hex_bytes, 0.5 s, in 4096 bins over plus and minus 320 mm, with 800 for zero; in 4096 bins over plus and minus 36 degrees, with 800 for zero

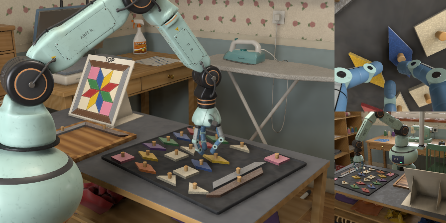R 120 567 1386, 0 100 1, -94 0 34, 25, tips 0 -21 147, 18 10 147, -18 10 146. Base. Camera 1413, -1 30 95, 100 2 0

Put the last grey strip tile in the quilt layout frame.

9105838367EE8005A0D30800800800800800800800800800800800800
